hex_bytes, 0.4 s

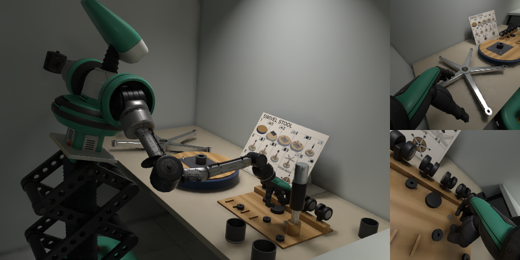R 342 696 1363, 5 99 -11, 94 -1 33, 13, tips 17 27 107, 17 67 108, 6 44 75, -10 40 66, -22 39 59. L -365 532 2169, 12 88 -47, -97 0 -26, 96, tips 15 12 123, 21 -106 124, 4 -106 125, -12 -107 122, -28 -104 102. Base. Camera 761, 2 29 96, 100 -5 0

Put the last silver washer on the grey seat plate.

7F37FE816803807815DB9800800800800800800800800800800800800800800800800800800800800800000800800800800800800800800800800800800800800800800800800
